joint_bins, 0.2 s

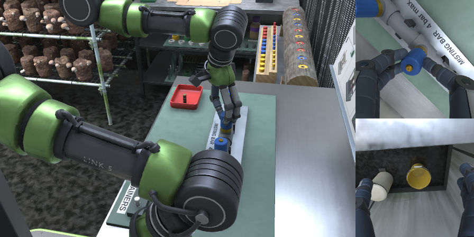R joints 5 44 32 -3 -116 -5, 624 -271 88, 0 0 -100, 100 0 0, 126, tips 0 -75 146, 12 74 147, -12 74 147. L joints -5 36 53 -17 -103 -51, 679 165 113, 19 -25 -95, -56 77 -31, 20, tips 0 19 144, 12 -18 146, -12 -19 146. Torso joints 829. Base. Camera 728 -549 617, -20 79 -58, 98 21 -4

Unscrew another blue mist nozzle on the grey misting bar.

128 128 127 128 128 128 255 128 128 128 128 128 128 128 128 128 127 128 127 160 113 223 11 128 128 128 128 128 128 128 128 128 128 128 128 128
